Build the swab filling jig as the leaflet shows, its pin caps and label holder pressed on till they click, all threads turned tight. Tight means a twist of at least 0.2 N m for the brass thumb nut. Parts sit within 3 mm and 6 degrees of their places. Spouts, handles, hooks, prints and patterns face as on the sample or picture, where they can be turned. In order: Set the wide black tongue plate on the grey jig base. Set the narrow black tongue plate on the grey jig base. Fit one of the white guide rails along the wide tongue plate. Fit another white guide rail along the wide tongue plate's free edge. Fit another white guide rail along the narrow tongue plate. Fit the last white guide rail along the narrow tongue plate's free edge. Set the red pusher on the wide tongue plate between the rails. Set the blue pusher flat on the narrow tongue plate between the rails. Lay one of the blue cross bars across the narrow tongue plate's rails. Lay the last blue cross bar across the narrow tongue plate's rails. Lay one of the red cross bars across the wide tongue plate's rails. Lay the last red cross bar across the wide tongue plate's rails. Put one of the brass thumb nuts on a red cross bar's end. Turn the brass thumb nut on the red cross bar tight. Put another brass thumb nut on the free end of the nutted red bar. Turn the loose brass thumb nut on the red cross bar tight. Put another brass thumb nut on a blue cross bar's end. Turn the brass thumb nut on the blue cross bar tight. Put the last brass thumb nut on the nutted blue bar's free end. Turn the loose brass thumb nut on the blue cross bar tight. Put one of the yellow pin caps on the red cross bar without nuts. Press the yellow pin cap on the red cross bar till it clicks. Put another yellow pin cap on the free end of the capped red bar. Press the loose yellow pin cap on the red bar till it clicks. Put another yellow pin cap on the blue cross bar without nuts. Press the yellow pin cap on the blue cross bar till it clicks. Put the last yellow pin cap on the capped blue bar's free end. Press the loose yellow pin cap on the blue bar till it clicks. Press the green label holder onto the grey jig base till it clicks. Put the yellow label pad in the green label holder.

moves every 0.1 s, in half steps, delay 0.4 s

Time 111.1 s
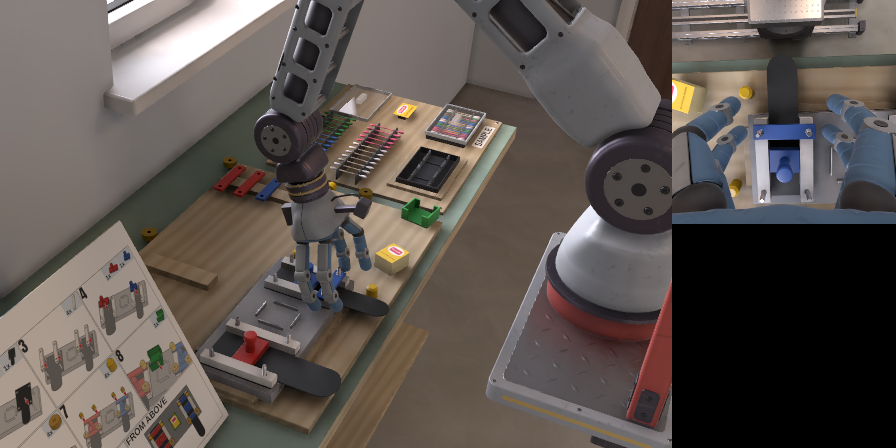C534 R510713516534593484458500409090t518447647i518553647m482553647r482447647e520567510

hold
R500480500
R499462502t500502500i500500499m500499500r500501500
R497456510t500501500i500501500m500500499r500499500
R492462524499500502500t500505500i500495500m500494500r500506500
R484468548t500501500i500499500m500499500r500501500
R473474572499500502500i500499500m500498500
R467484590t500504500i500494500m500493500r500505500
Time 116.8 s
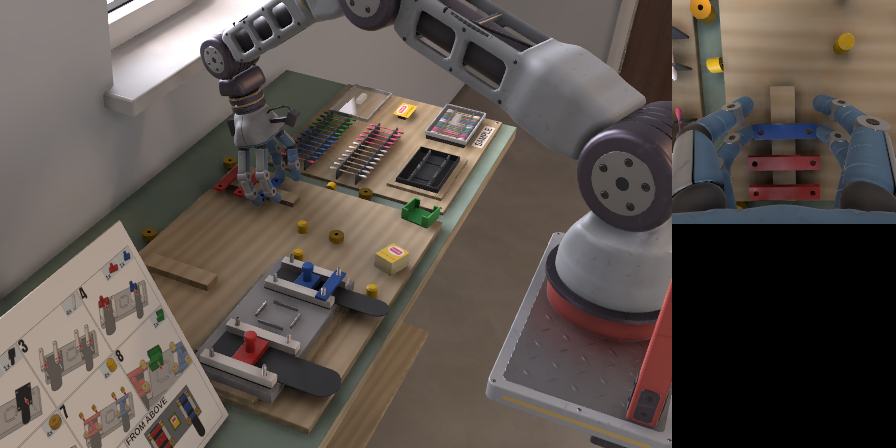C534 R485717591534593485459500409061t518461646i518538646m482543647r482458647e520607545

R514478395m500485498r500514498
R514484395m500484498
R510488393m500484498r500515498
R512494394m500483498r500516498
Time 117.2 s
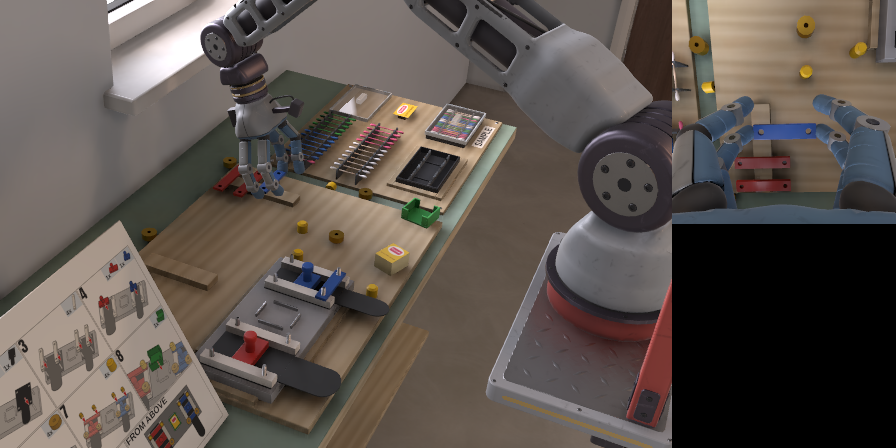C534 R486707578533593485458500409061t518461646i518538646m482543647r482458647e521591538

R513498392
R514502395m500482498r500517498
R512508401501500498500m500481498r500518498
R510514413
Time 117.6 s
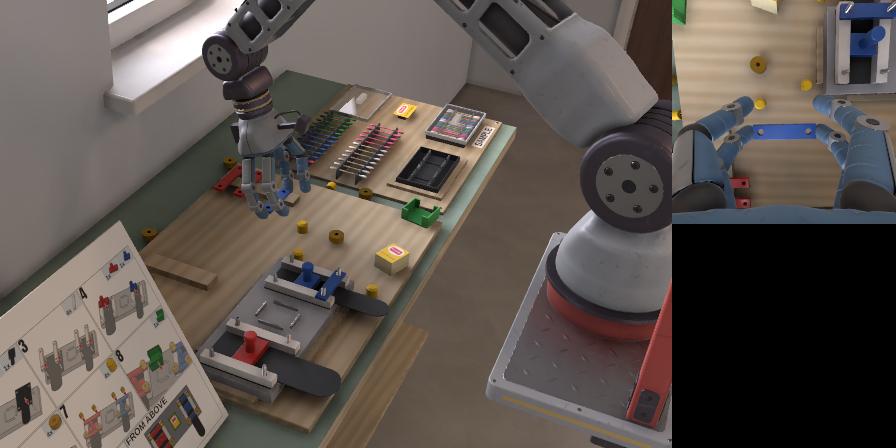C534 R488704556533593484458499409061t518461646i518538646m482543647r482458647e521577527

R506518435m500480497r500519497
R504518458m500479497
R502514481r500520497
Rm500478497r500521497
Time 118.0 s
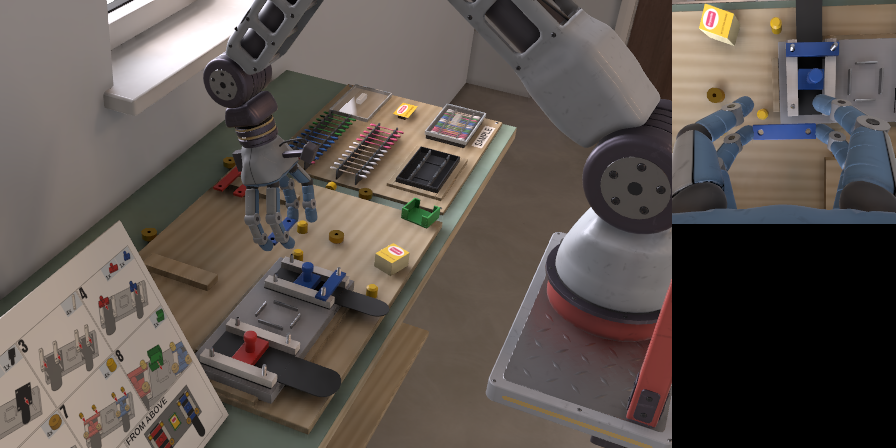C534 R491704535534593484458500409061t518461646i518538646m482542647r482458647e520570516

hold
R500498500m500477496r500522496
hold
Rm500476496r500523496
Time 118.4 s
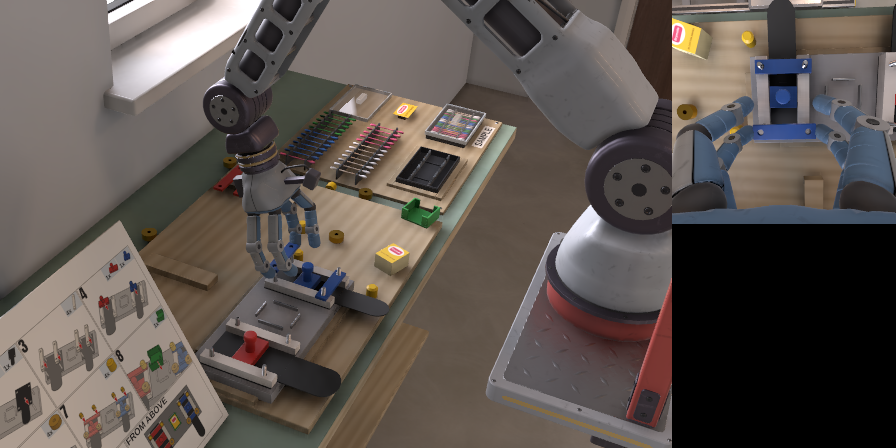C534 R492707525534593485458500409061t518461646i518538646m482542647r482458647e518570511

Rm500475496
Rr500524496
R502502501m500474495
R503504500r500525496
R503506500m500473495
R500510500r500526495
R500512500m500472495
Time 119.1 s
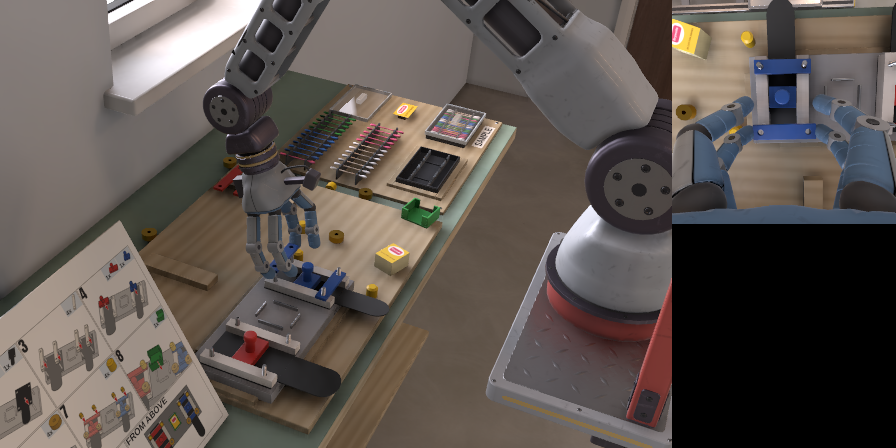C534 R492707525534593484458500409061t518461646i518538646m482542647r482458646e518570511

R500512500r500527495
R500510500m500471494r500528495
R500512500
R500512500m500470494r500529495
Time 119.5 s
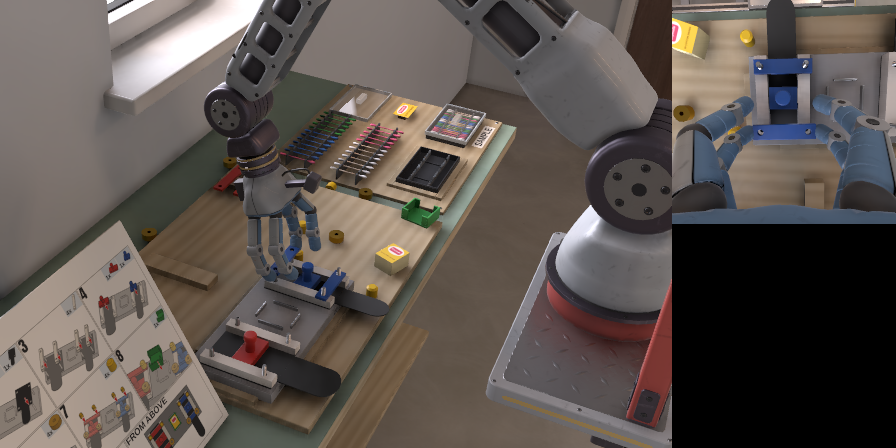C534 R492709525534593484458500409061t518461646i518538646m482542647r482458646e517570511

R500512500
Rm500469494
Rr500530494
R500500500m500468493r500531494
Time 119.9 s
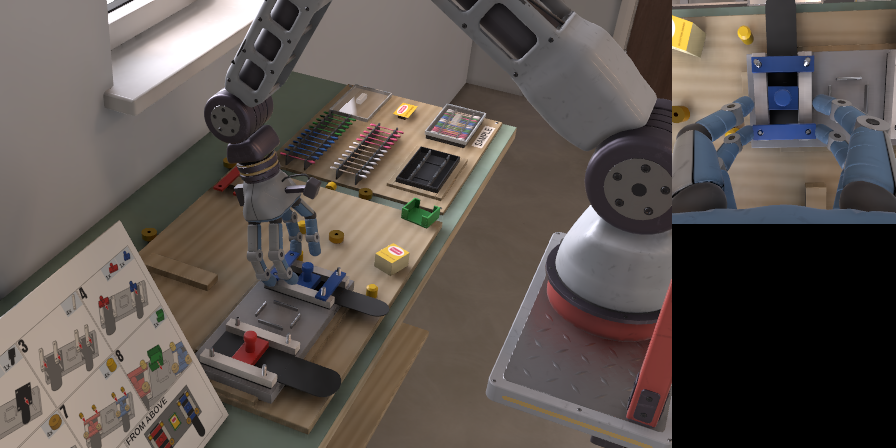C534 R492711525534593484458500409061t518461646i518538646m482542646r482458646e516572512

hold
Rt500498500i500503500m500470494r500530494
Rt500494500i500506500m500473495r500526495
Rt500491501i500509501m500477497r500522497
Rt500489500i500511500m500482498r500518498
Rt500491500i500510500m500485499r500514499
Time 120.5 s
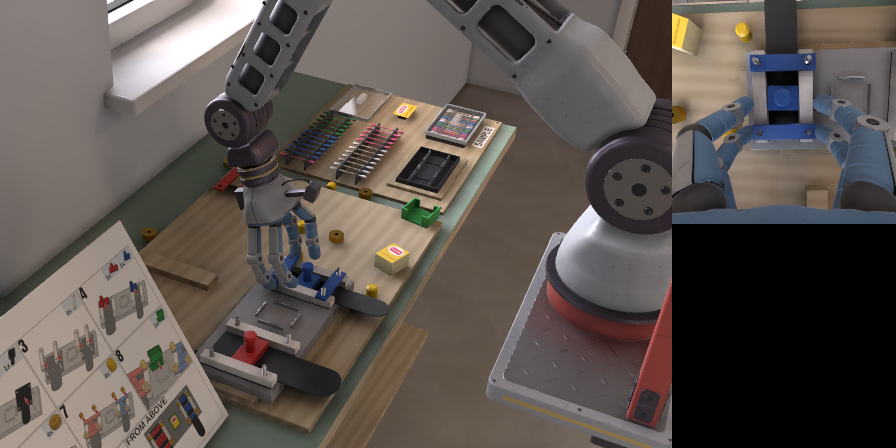C534 R492713525534593484458500409061t518461646i518538646m482542647r482458647e515573512

Rm500487500r500512500
Rm500489500r500510500
Rm500491500r500508500
Rm500494500r500506500
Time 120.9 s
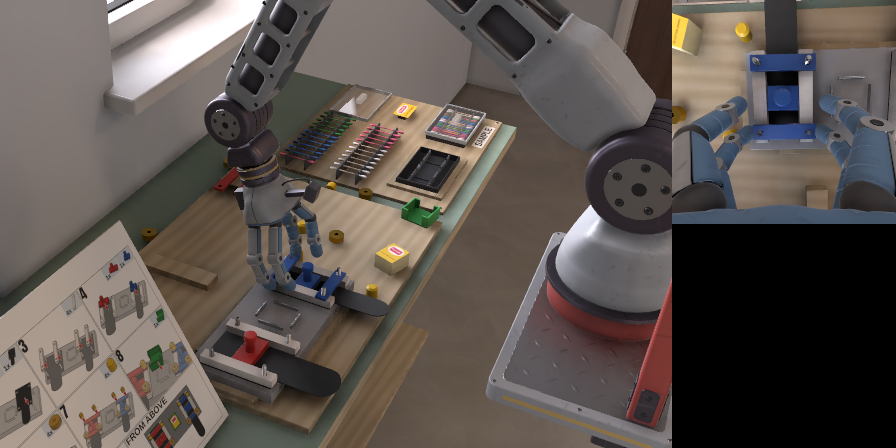C534 R492713525534593484458500409079t518452647i518547647m482542647r482458647e515573512

Rm500496500r500505500
Rm500498500r500503500
Rm500499500r500501500
Rm500502500r500499500
Rm500503500r500497500
Rm500505499r500496500
Rm500507499r500493500
Rm500507499r500493499
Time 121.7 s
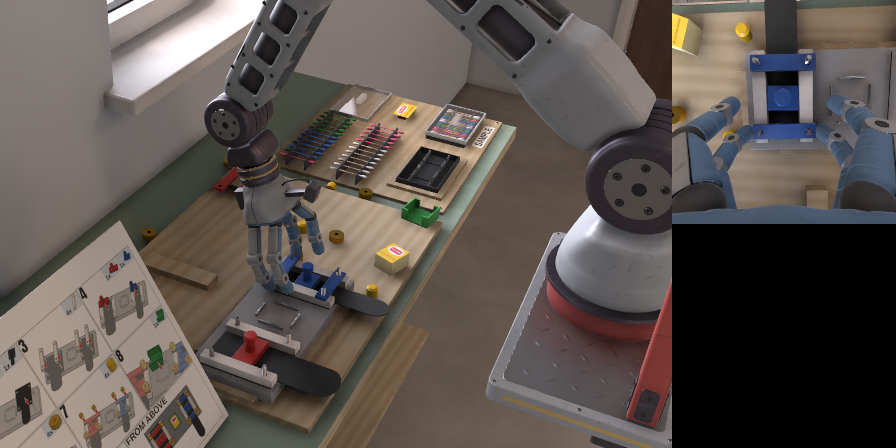C534 R492713525534593484458500409091t518447647i518553647m482544647r482456647e515573512

hold
hold
hold
hold
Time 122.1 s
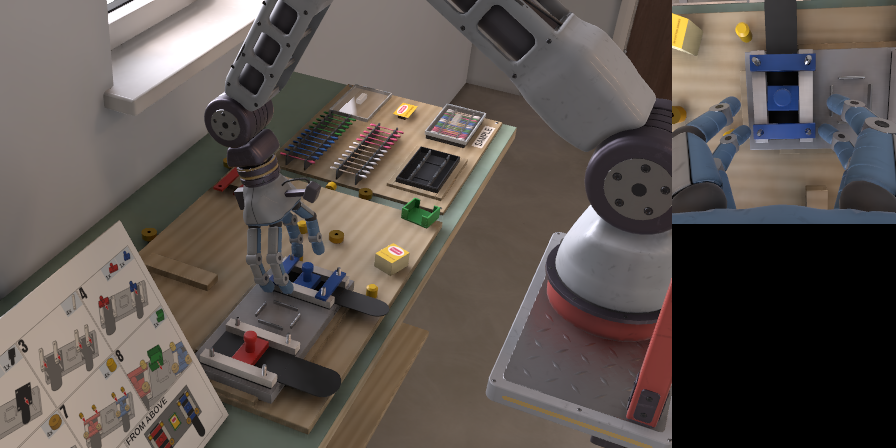C534 R492713525534593484458500409091t518447647i518553647m482550647r482451647e515573512

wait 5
R499482502
R498466506
R495464524t500497500i500503500m500504500r500496500
R489474544t500495500i500505500m500505500r500495500
R483478570t500496500i500504500
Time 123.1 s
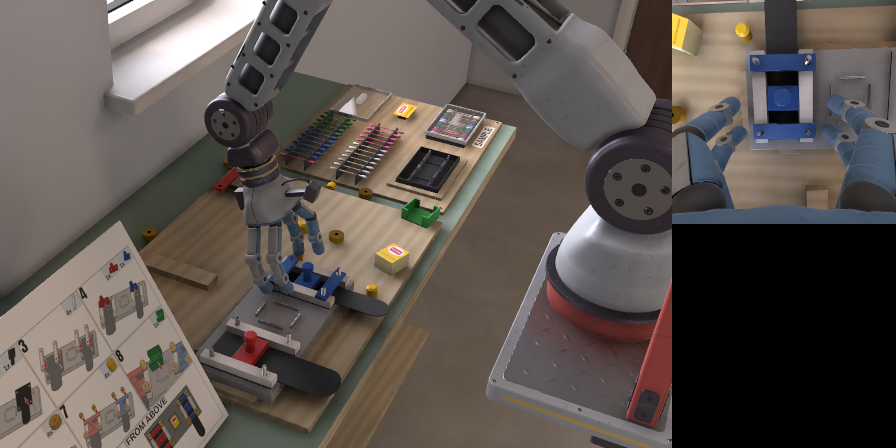C534 R492713525534593484458500409091t518447647i518553647m482553646r482447646e515573512

R480482587497500500500
R476488599
R475494604
R475496604
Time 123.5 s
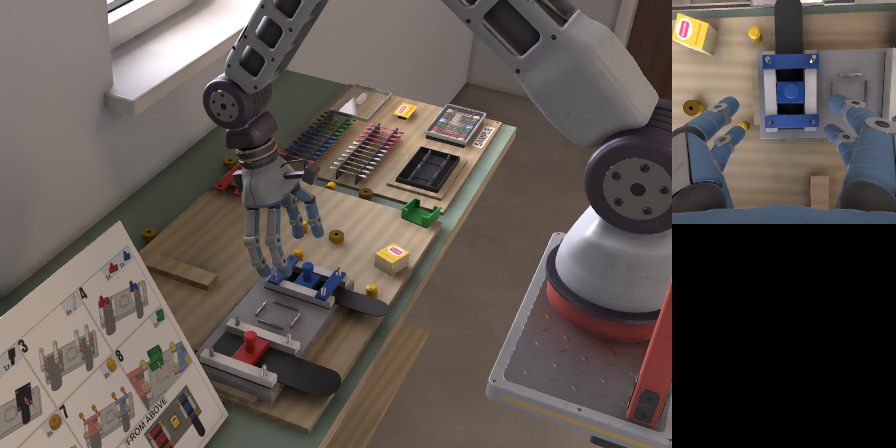C534 R491706530534593485458500409096t518444647i518556647m482556646r482444646e518570513

R475500604
R475502604
R475506604
R475508604503500500500
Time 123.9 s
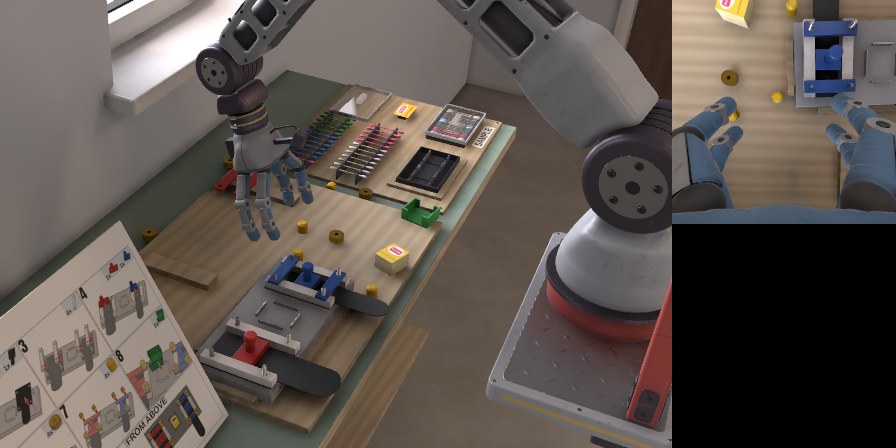C534 R487703549534593483458498409099t518442647i518558647m482557646r482442646e520576523

R475512604
R475516596
R478520586
R482524564
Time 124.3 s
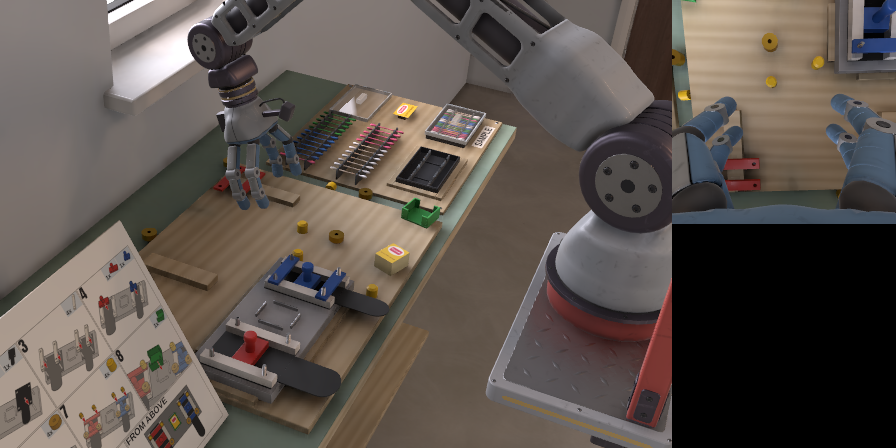C534 R482703570534593483458498409099t518442647i518558647m482557646r482442646e519588533

R490526543503500500500
R496518519
hold
hold
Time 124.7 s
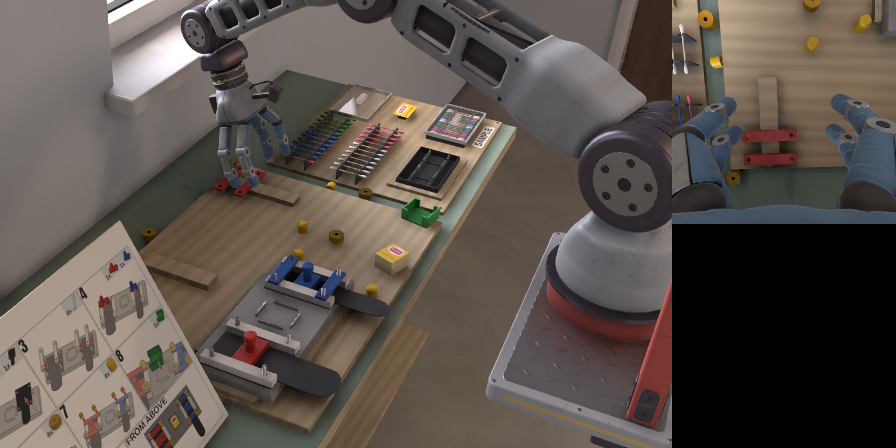C534 R477706590534593483458499409099t518442647i518558647m482557646r482442646e518607543

hold
R499510502
R499522502
R500532500
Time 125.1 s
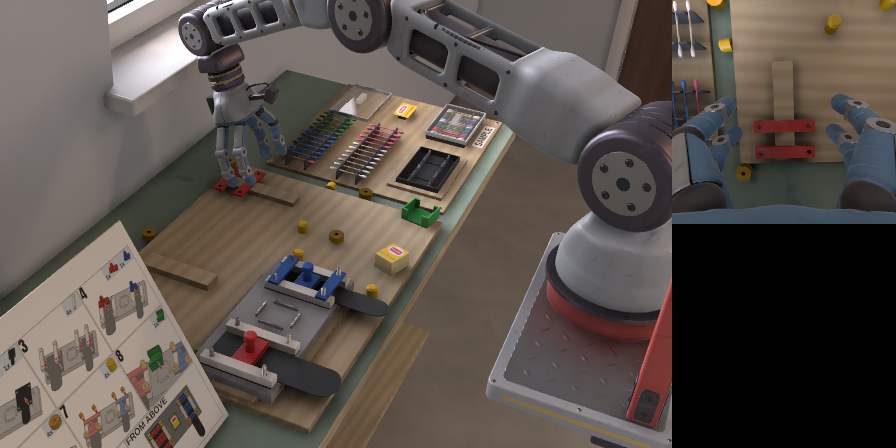C534 R476710596534593484458500409099t518442647i518558647m482557646r482442646e518616545

R501532498t500503500i500499500m500498500r500502500
R500530500t500505500i500497500m500497500r500503500
R500526500t500509500i500491501m500491501r500509501
R500518500t500501500i500498500m500498500r500502500
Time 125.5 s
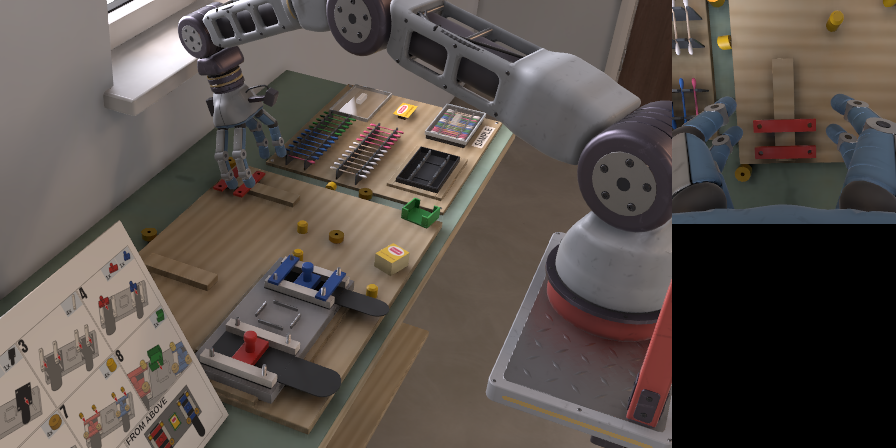C534 R475712596534593485458500409099t518442647i518558647m482557646r482442646e518618545

Rt500501500i500496500m500495500r500505500
Rt500496500i500502500m500503500r500498500
Rt500498500i500500499m500499500r500501500
Rt500502500i500497500m500499500r500501500
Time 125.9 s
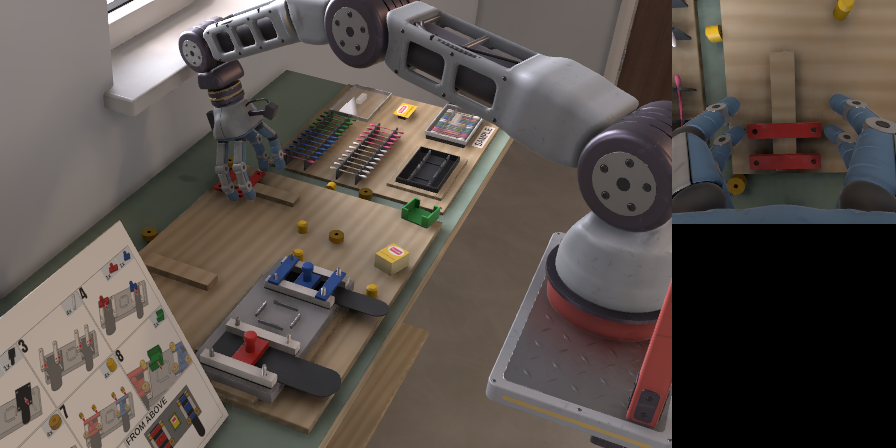C534 R476718596534593484458500409091t518447647i518554647m482554647r482446647e517623545

Rt500506500i500496500m500501500r500500499
Ri500495500m500501500r500499500
Rt500504500
hold
Rt500499500i500497500m500496500r500506500
Rt500503500i500491500m500490500r500512500
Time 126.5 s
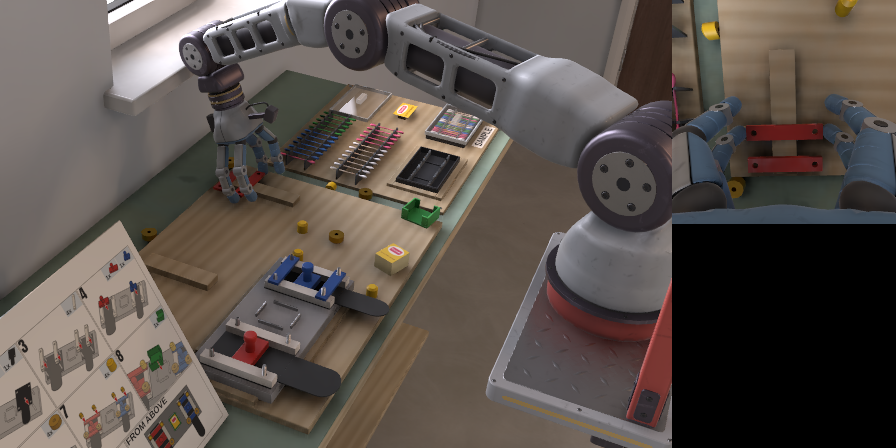C534 R476719596534593485458500409085t518449647i518550647m482553647r482448646e517623545

Rt500499500i500501500m500498500r500502500
Ri500498500m500497500r500503500
Rt500502500i500494500m500491501r500509501
Rt500508500i500487499m500485500r500515500
Ri500488499m500484500r500516500
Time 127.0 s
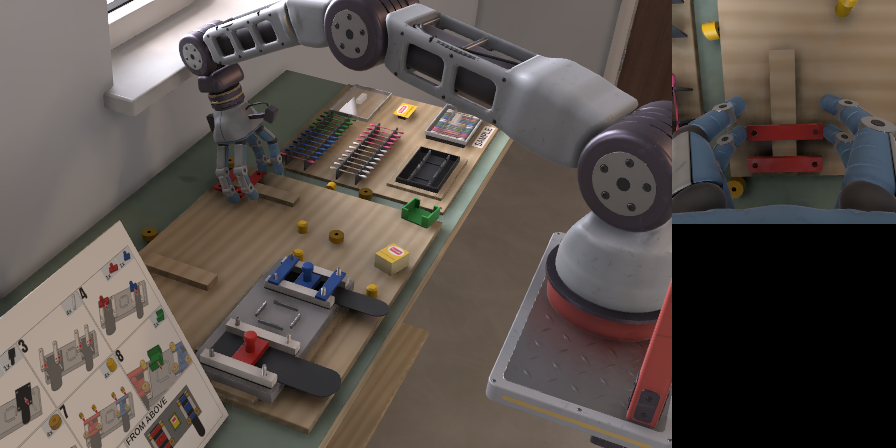C534 R476719596534593485458500409076t518452647i518545647m482552647r482449646e517623545

Rt500498500i500509500m500495500r500503500
Rm500495500r500504500
Rm500494500r500505500
Rt500498500m500493500r500506500
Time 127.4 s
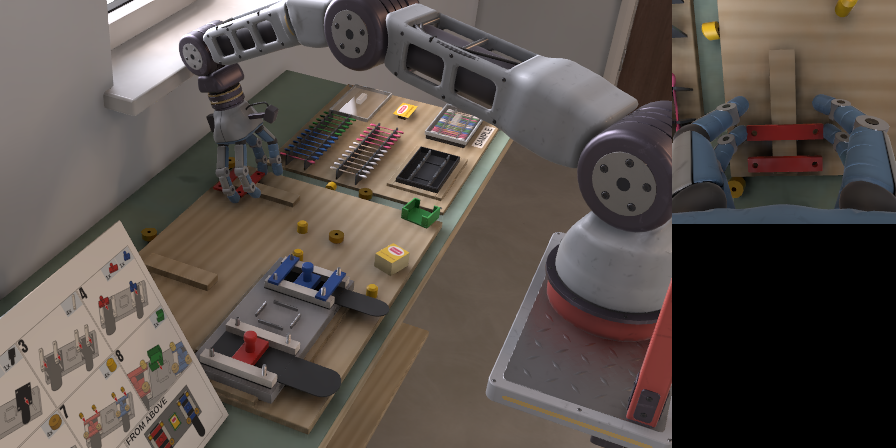C534 R476719596534593485458500409062t518457647i518536646m482551647r482450647e517623545

Rm500492500r500507500
Rm500491500r500508500
Rr500509500
Rm500490500r500510500
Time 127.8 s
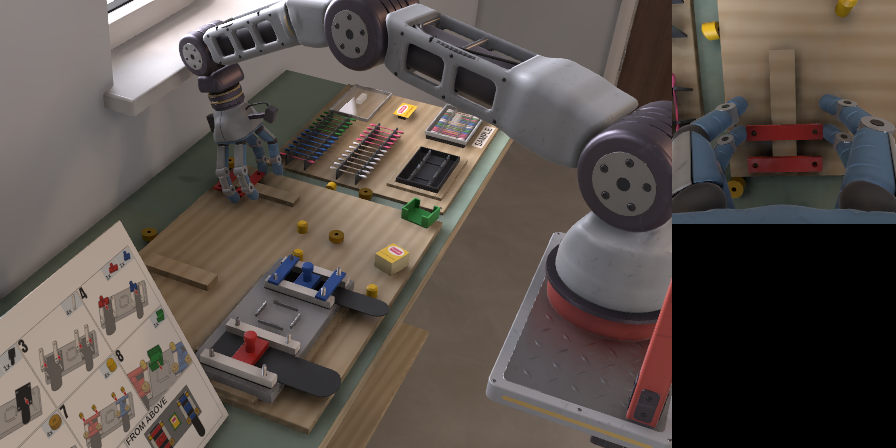C534 R476719596534593485458500409076t518454647i518546647m482551647r482449647e517623545

R500496500m500489500
R500480500r500511500
R500460497m500488500r500512500
R502450487m500487499r500513500
R506452469
R509458442499500502500m500486499r500514499
R512464414498500503500r500515500
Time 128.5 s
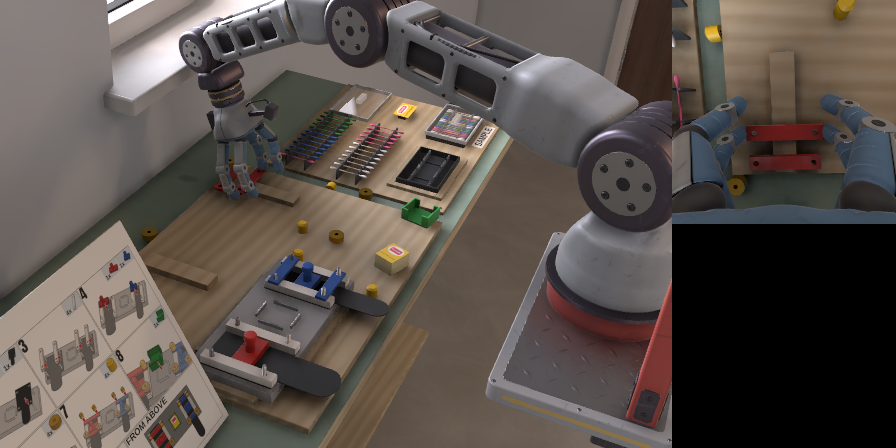C534 R476717596534593485458500409077t518453647i518547646m482551646r482449646e517622545

R515470396498500503500m500485500r500516499
R516476392m500484500
R516482389499500502500r500517499
R517486388498500503500m500483500r500517500
